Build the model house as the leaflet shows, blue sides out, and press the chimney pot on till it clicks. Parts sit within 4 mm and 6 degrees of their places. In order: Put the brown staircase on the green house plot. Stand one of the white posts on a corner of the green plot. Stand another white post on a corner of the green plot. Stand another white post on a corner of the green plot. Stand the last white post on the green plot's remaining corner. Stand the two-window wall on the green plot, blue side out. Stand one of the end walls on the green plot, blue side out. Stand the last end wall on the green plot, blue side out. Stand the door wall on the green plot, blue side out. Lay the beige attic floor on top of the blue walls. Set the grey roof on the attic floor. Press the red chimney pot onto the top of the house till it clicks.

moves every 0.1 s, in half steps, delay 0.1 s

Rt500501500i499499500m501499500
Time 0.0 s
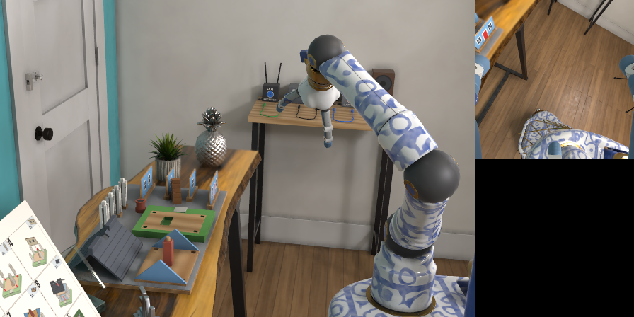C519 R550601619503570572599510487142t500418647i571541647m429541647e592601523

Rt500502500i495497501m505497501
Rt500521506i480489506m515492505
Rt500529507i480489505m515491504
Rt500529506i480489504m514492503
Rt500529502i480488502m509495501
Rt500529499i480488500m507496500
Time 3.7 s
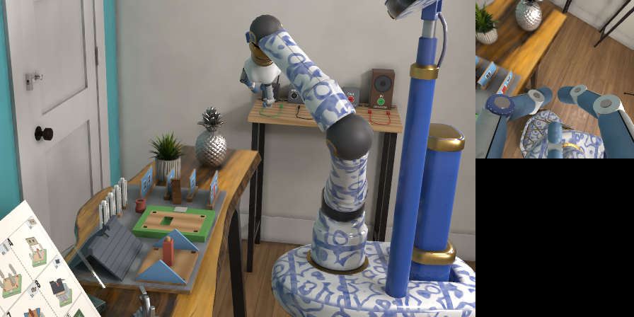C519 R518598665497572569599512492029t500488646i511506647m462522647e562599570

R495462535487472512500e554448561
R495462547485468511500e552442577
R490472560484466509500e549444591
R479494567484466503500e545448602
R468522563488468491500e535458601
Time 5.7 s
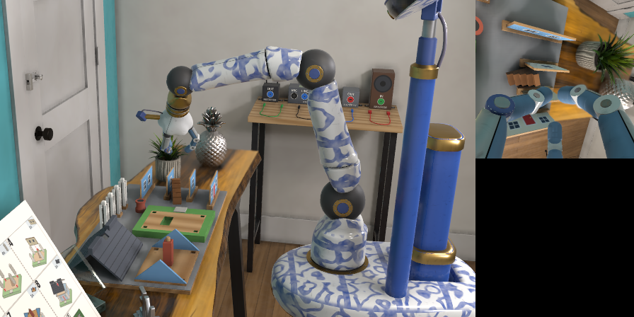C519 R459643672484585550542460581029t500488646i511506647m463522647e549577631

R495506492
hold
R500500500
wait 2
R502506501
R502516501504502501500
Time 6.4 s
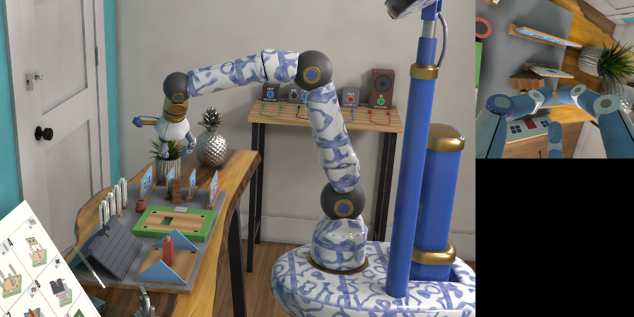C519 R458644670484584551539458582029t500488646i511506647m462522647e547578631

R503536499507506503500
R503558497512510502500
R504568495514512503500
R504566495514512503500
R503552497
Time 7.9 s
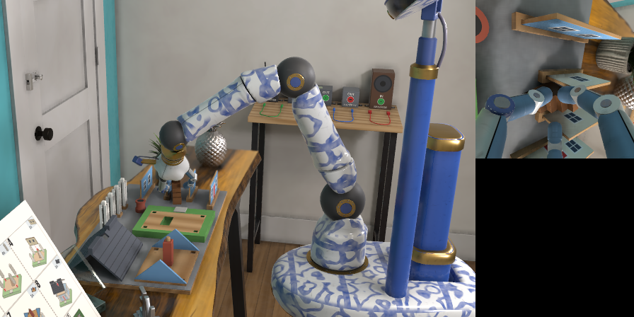C519 R459669670489576564549449571029t500488646i511506647m463522647e537582628

R502528501
R504512501
hold
R500500500
hold
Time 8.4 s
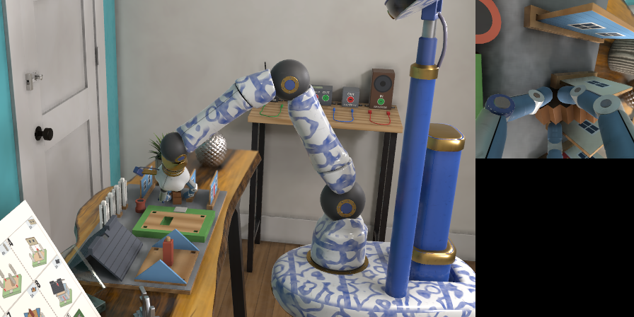C519 R459675670488576564549449571029t500488646i511506647m463522647e534583628

Rm505497500
Rm503498501
Rm507496499
Rm507496498
Rm507496498
Rm507496498
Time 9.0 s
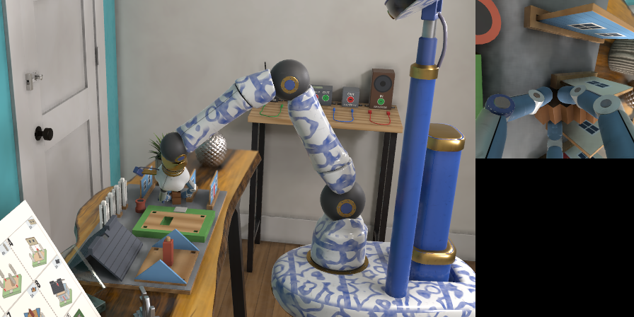C519 R459675670488576564549449571023t500488646i511506647m470517646e534583628

Rm507496498
Ri499500500m507496498
Ri497500500
Rm507496498
Rt500501501i495501500
Rt500502501i494501499
Ri493502498
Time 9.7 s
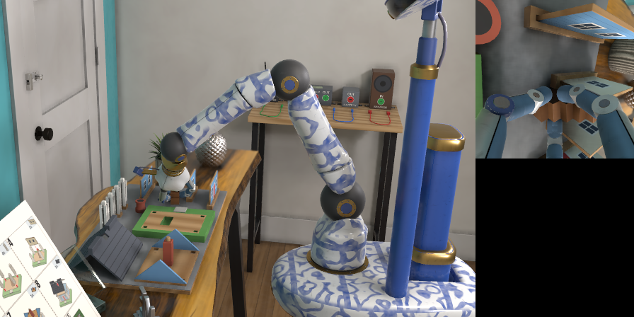C519 R459675670488576564549449571021t500488647i511505647m474515645e534583628

R500498500
R500488500500494500500
R501476496500484500500
R505468487500464500500
R508466479500442500500
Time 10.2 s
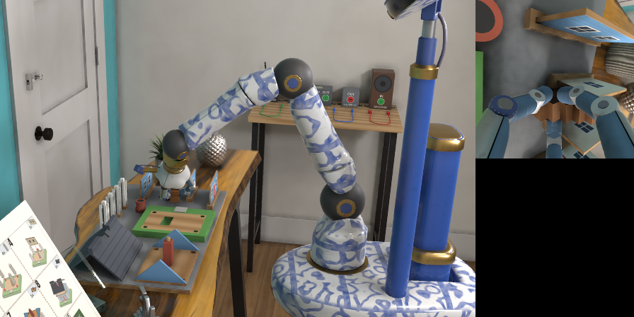C519 R459673670485576563545449573020t500488648i510506648m473515645e537582628

R510470474498430499500
R509478469498424499500
R509484471498426499500
R509488476498428499500
R505490481499440502500
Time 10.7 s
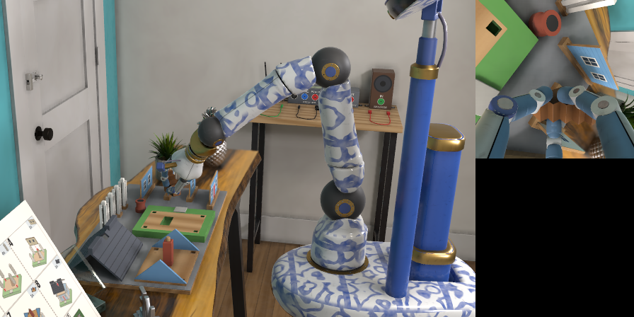C519 R460666662451577541491449586020t500488648i510506648m473515645e559575630

R502492488499456502500
R502496490500464500500
R504496491500464500500
R504496491501462498500
R502496488501458498500
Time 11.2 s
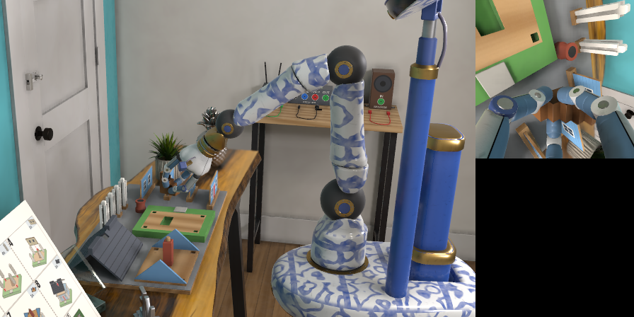C519 R461664657437577515455449574020t500488648i510506648m473515645e567575631

R501496485500456500500
R501496485500454500500
R503496482500442500500
R500494477500428500500
R501494475499422502500
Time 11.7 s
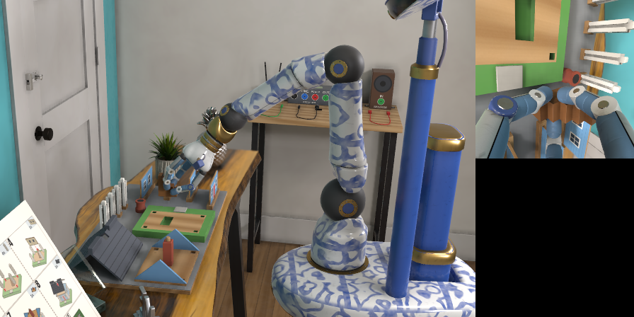C519 R462663652437576486428449547020t500488648i510506648m473515645e565575632

R502496473497420501500e417514494
R502498473498420499500
R501500468501420498500
R502504467500422500500
R501506464498422499500
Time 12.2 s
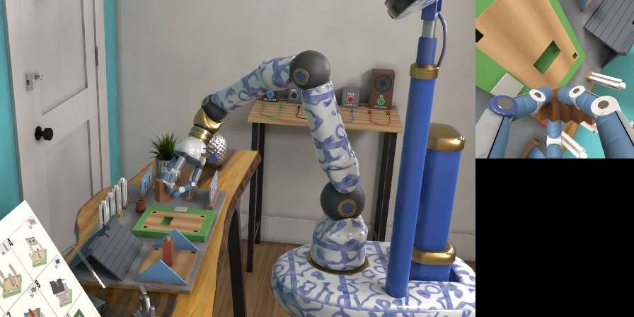C519 R463662643462576447416448486020t500488648i510506648m473515645e544579632

R501514464498426499500
R501524468500436500500
R503526482500458500500
R501522492500480500500
R501514498
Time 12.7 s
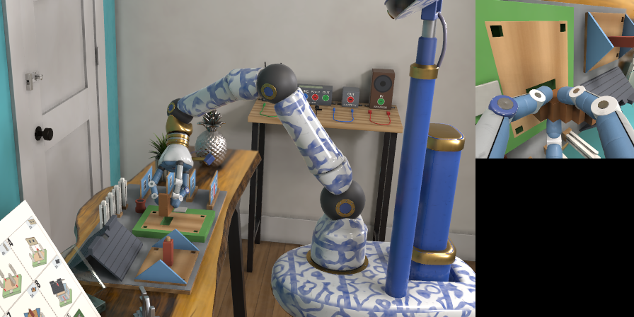C519 R464666635499576435439448440020t500488648i510506648m473515645e527588634

R500506500500498500500
hold
hold
R501500498501498498500
R500502496501494496500
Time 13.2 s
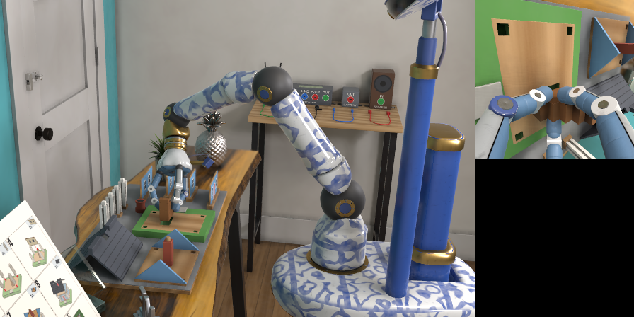C519 R464668634502576435442448438020t500488648i510506648m473515645e525589634

R497506497502494494500
R499506497
R501508498501498498500
R500510500
R497510501
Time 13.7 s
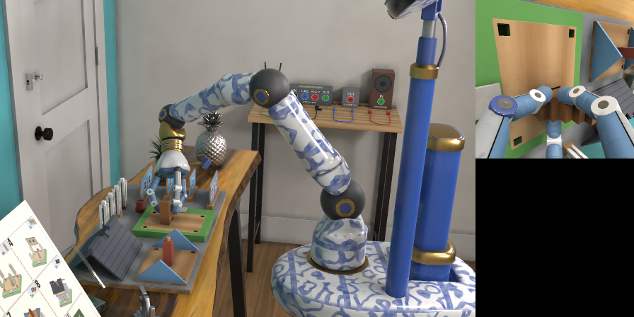C519 R464670634507577436442451435020t500488648i510506648m473515645e523590633

R500510500
R502510501
R500508500
R500504500
hold
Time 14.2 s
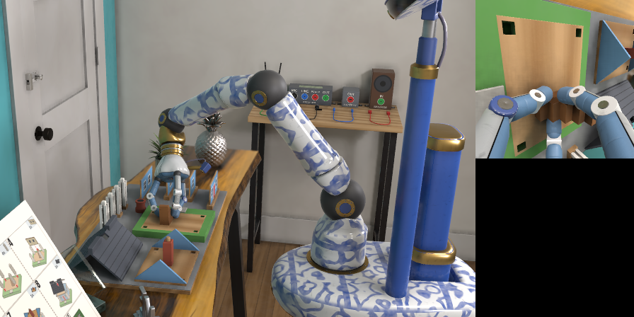C519 R464672634507577436442451435020t500488648i509506647m473514645e521591634

hold
Rt500496500i498497498m496503500
Ri498496498
Rt500496499i497495497
Rt500496500m496502500
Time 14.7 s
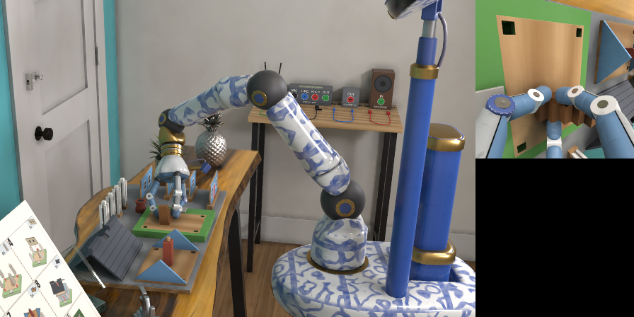C519 R464672634507577436442451435022t500487647i508504646m470517645e521591634

Rt500497501i500501500m495502500
Rt500499502i501503501m495503500
Rt500503501i501503502m495503500
R500502500t500504501
hold
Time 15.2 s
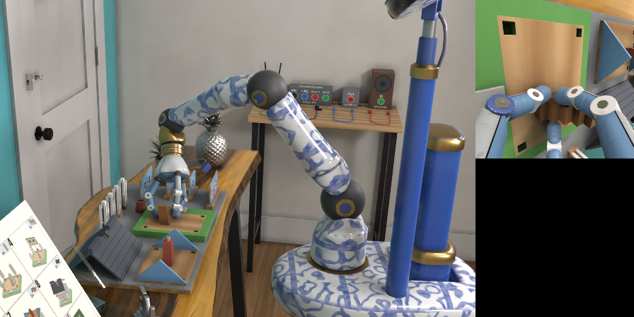C519 R464672634507577436442451435026t500487648i508505646m464520645e521591634

hold
Rt500498501
Rt500496501
R500498500t500496500
R503488499e505496491
R504472500502502501500t500496500
R497446501504510500500t500499500
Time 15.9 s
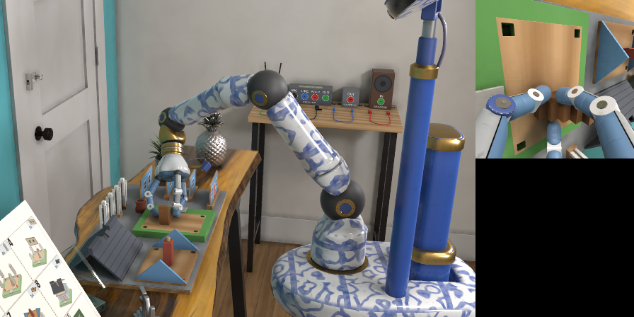C519 R464671634507577436442451435028t500486648i508505647m463521645e522591633

R488428510510522497500t500501500
R470436518517540494500t500503500
R452452525522558491500t500504499m500501501
R449470528521568495500
R451478527520572499500t500502499
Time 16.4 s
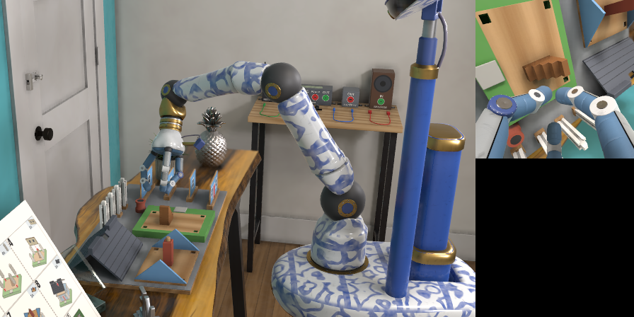C519 R456656639490585449419463454027t500488648i508505647m462521646e529586630

R454484525516572504500
R452490525510572508500e526488476
R451492527505572510500
R453494527503572514500
R451498528499572519500
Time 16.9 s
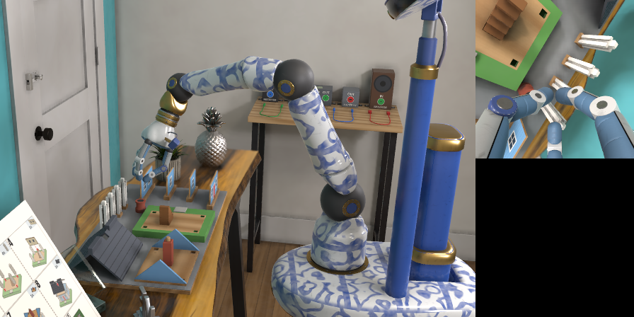C519 R442653646460588475408462512026t500490647i508505647m462522646e536582624

R449504528493568523500
R451514528492558522500
R457522524492546521500
R471524515494530515500
R489524507496518509500
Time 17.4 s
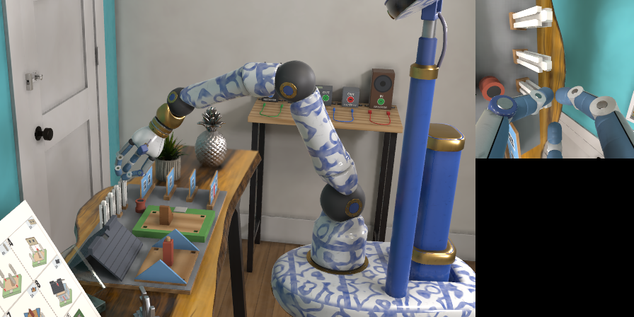C519 R428655654437578497436450559026t500490647i508505647m462522646e537582620

R497514503
hold
hold
hold
R503516499
R503530499
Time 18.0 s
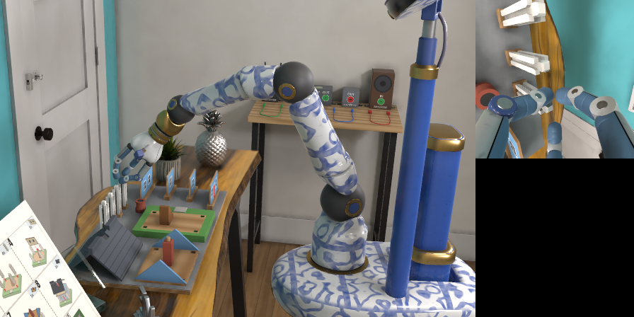C519 R427658655435576500440449562026t500490647i508505647m462522646e536583620

R501532503
R502528507
R502518505e491504496
hold
hold
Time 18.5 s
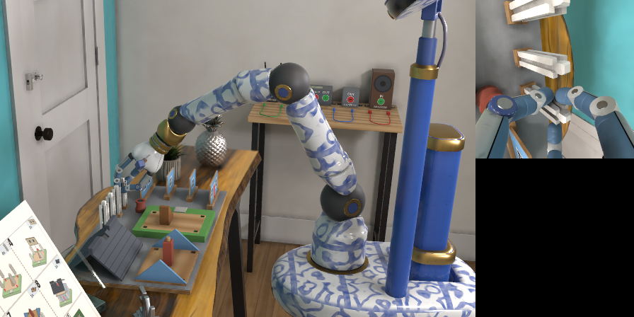C519 R428665655435576500440449562026t500490647i508505647m462522646e533584621

hold
Rm505497501
Rm503498502
Rm507496499
Rm507496499
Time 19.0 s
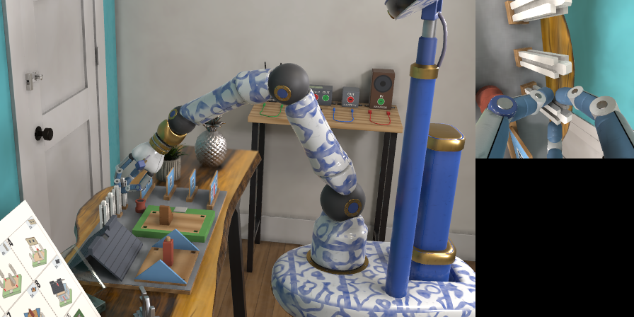C519 R428665655435576500440449562024t500490647i508505647m465520647e533584620

Rm507496499
Rm507496498
Rm507496498
Rm507496498
Rm506496498
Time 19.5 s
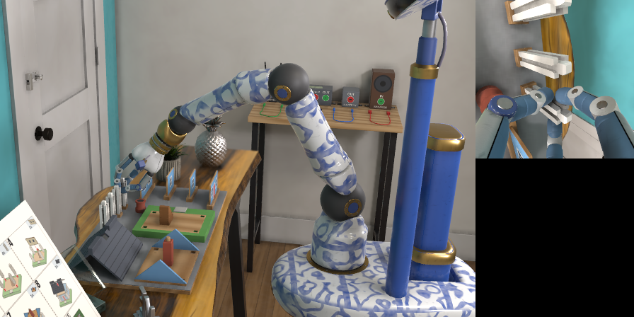C519 R428665655435576500440449562017t500490647i508505647m475515645e533584620

Rm507496498
Rt500501499m507496497
Ri500501499
R500498500t500502499i500502499
R500484500t500503499i499503499
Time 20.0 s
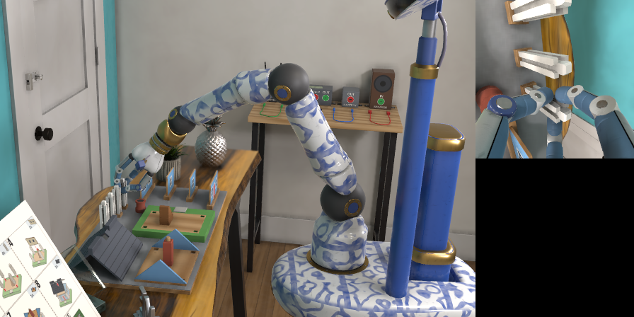C519 R428665655435576500440449562015t500489647i509504647m479512644e533584620

R503468497i498504500
R525452486502498501500t500503499i497504500
R547444471503496499500
R572454457501496498500
R586478449498496499500
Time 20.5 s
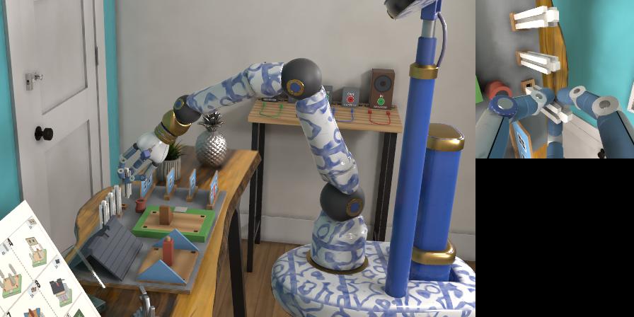C519 R433655652435576499440449561015t500491646i509507647m478513644e543580620

R580502451498496499500
R564518460
R535526475501498498500
R515524489
R503516497
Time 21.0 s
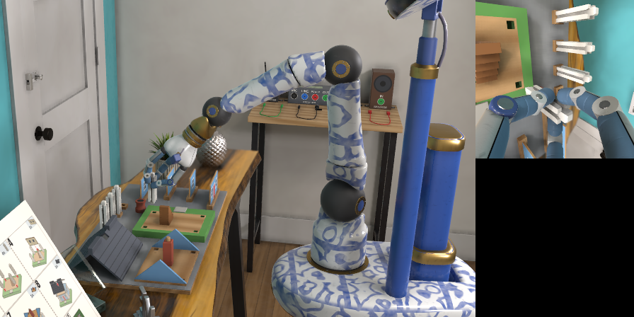C519 R451656641435576498438449560015t500491646i509507647m478513644e565575632

hold
hold
hold
R503508499498494499500
R504516500499490502500
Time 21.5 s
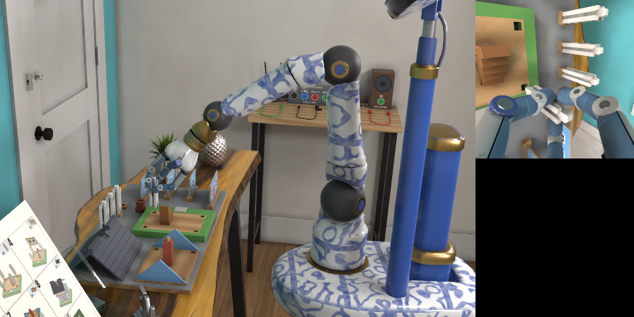C519 R452658641436577497437449559015t500491646i509507647m478513644e564575631

R502514501
R501512503500498500500
R500510500
R500510500
R500508500
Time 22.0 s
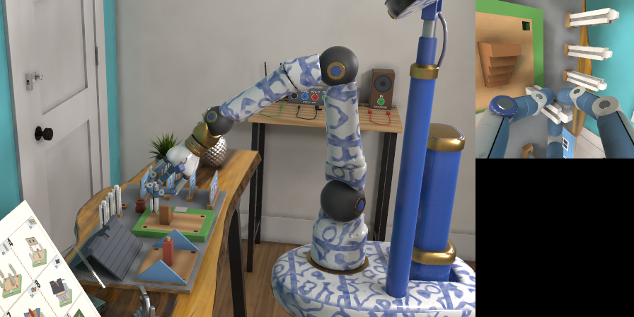C519 R452662641435576494435449556015t500491646i509507647m478513644e562575629

R500506500
R500504500
hold
hold
Rt500499500i499497500m497502499
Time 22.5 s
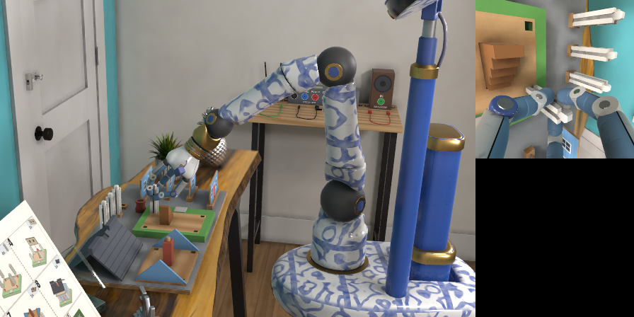C519 R452663641435576494435449556015t500491646i509507647m478513644e561575628

Rt500498501i499496500
Ri499495500m497502499
Ri499498500m497502499
Ri500501500m494503501
Rt500501500m493504502
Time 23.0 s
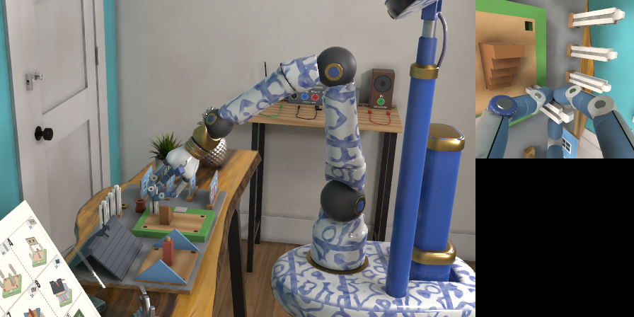C519 R452663641435576494435449556017t500489647i508503647m474516643e561575628

Rm495503502
Rt500501499m496502501
Ri500501500m497501501
hold
Rm499500501
Rm499501501
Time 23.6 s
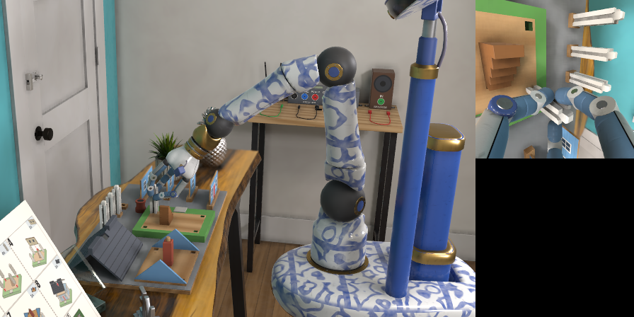C519 R452663641435576494435449556023t500490646i508505647m467519646e561575628

R500498500
R500488496
R498472493
R487448495
R470432501500504500500
R438448506500508500500
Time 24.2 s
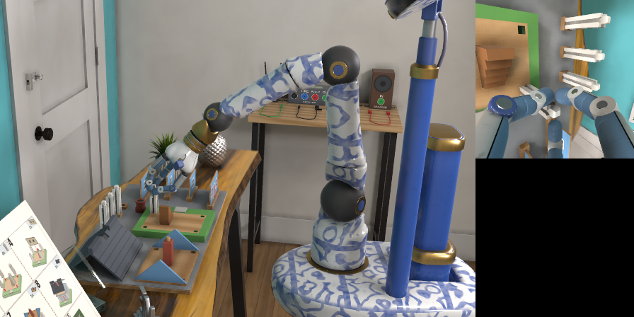C519 R451657640435576494435449556023t500490646i508505647m466520646e564575631

R410476507500510500500
R398510504500510500500e388536413
R410536507499508502500e394542441
R445556505
R481566504501502503500
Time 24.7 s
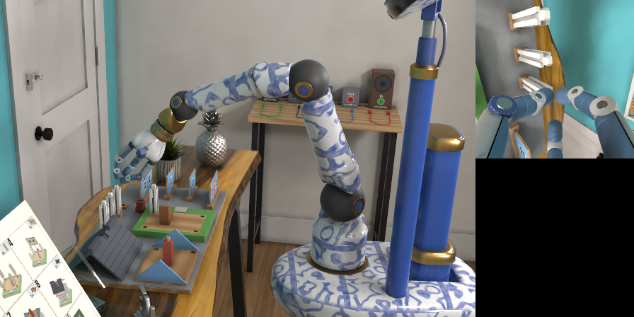C519 R429653641436577499439450562023t500490646i508505647m466520646e541582613

R500552506
R503532508
R502514507
hold
hold
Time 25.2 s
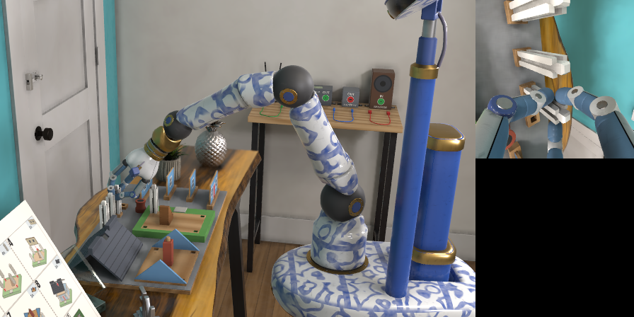C519 R426665643435576500440449562023t500490646i508505647m466520646e535584614

hold
Rm503498501
hold
Rm507496498
Rm507496498
Rm507496498
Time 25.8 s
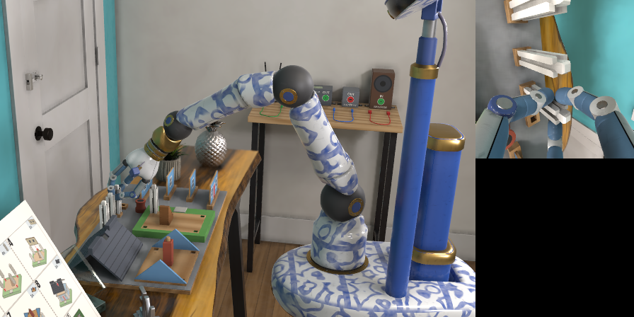C519 R426665643435576500440449562021t500490646i508505647m469518647e535584614

Rm506496498
Rm506496498
Rm506496498
Rm506497498
Rt500500501m506497498
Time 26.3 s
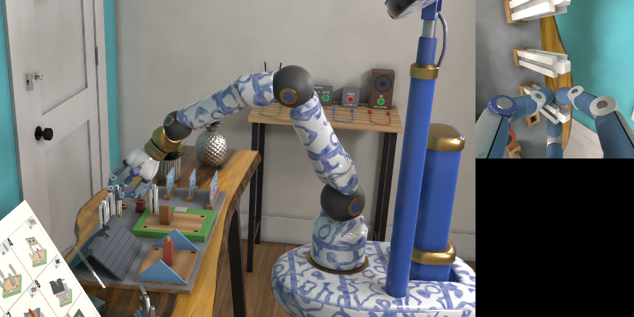C519 R426665643435576500440449562015t500490646i509505647m477513644e535584614

hold
Rt500501500i499502499
R500498500t500502499
R500486500i498503499
R503470499
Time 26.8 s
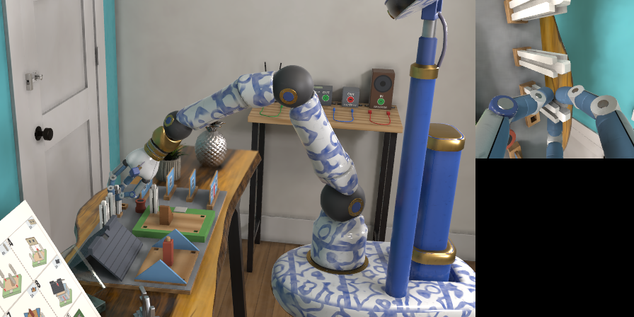C519 R426665643435576500440449562015t500490647i509505646m478513644e535584614

R511448487
R526436471500498500500
R547446449
R561464435500496500500
R562482433
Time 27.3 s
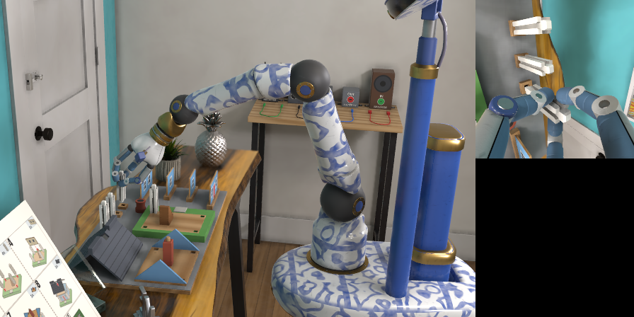C519 R432652637435576499440449562015t500490647i509506646m478513644e547579614

R557496440501498498500
R550506446499496497500e552486556
R543524454e531492571
R532538465498498499500e511498551
R517536479500498500500
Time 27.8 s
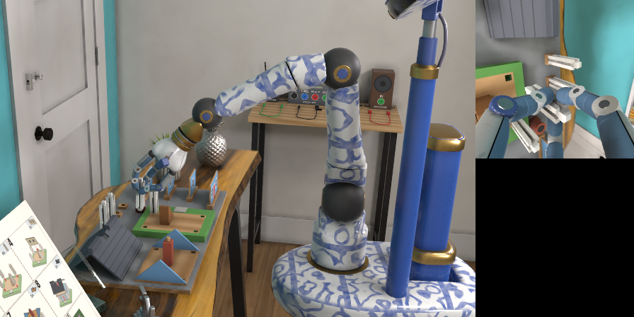C519 R446652622436577497438450560015t500490647i509506646m478513644e563575626

R504524495
R500512500
hold
hold
hold
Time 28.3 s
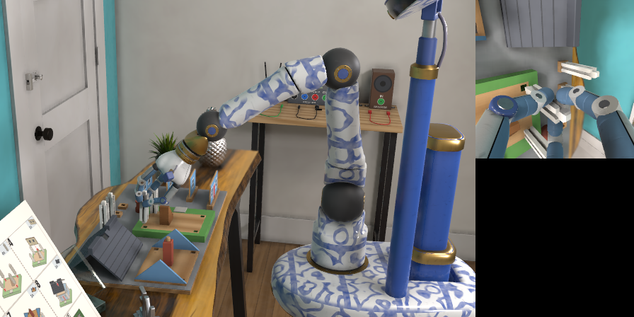C519 R449659619436577497437450560015t500490647i509506646m478513644e562575624

R500506500501500498500
R500512500501500496500
R500514500501500496500
R500512500
R501510503
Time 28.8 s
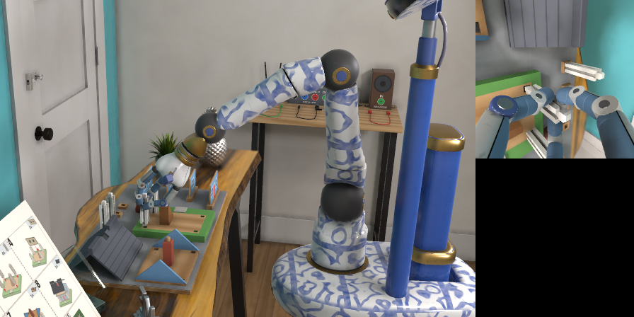C519 R449661619437578497436451559015t500490647i509506646m478513644e561575621

R502510501
R500510500
R500508500
hold
hold
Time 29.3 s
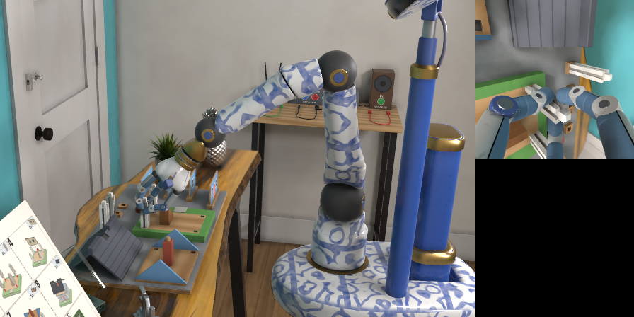C519 R449664619437578497436451559015t500490647i509506646m478513644e560576620

hold
Rt500500499i499499501m497502499
Ri497498500
Ri497497500m497502499
Ri499499500m497502499
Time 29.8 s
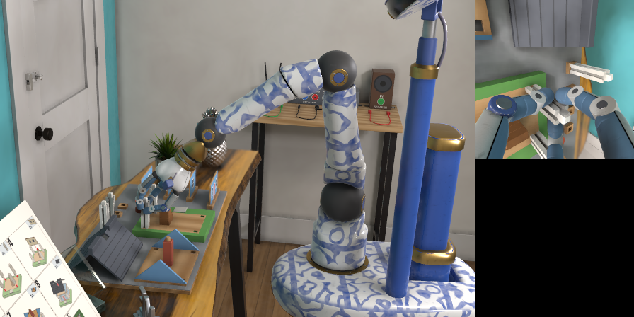C519 R449664619437578497436451559016t500490646i509505647m476514643e560576620

Rt500500501i501500500m496503500
Ri501501500m493504502
Ri501501500m494503502
hold
Rm497501502
